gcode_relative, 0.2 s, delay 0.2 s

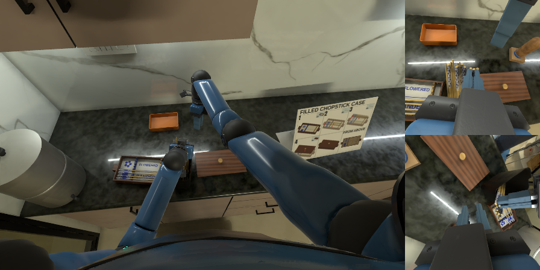R 614 -38 1028, -29 9 -95, -83 46 30, 20. L 532 27 998, 70 -16 -70, -22 -98 0, 5. Base. Head -6 57. Camera 100 -7 1745, 54 -5 -84, -10 -100 0

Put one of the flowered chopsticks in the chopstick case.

T2 G91 G1 X16.3 Y-3.1 Z30.9 A1.9 B7.8 C0.1 S0.1
